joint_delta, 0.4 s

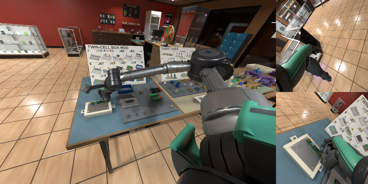R joints 120 58 -120 118 56 -59 75, 536 -195 36, 6 0 -100, 100 -4 6, 0, tips 11 39 106, 22 54 108, 6 44 73, -10 41 65, -22 40 58. L joints 109 68 -61 106 69 -112 58, 478 359 298, 0 0 -100, -85 -53 0, 96, tips 15 12 123, 21 -106 124, 4 -106 125, -13 -107 122, -28 -104 102. Torso joints 233. Base. Head -40 30. Camera 130 -59 400, 59 -56 -59, -64 -76 9

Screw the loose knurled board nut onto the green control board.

R500498500502499499503500t508502498i498497497m500500500r500500500l500500500 L499502500500500501499500 B500500500
